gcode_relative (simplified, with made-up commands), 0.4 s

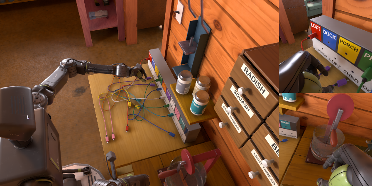R 399 -219 253, 9 37 -93, 97 -23 0, 12, tips 15 28 124, 15 66 125, 7 44 74, -10 40 66, -22 40 59. L 640 427 68, 52 -26 -81, -43 -90 1, 12, tips 15 -28 125, 15 -66 126, 6 -44 74, -10 -40 66, -22 -39 59. Base. Camera 318 -480 1125, 19 59 -78, 96 -29 1

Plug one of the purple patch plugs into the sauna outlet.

T2 G91 G1 X2.2 Y-1.3 Z-2.0 A0.3 B0.0 C-0.3 S12.0
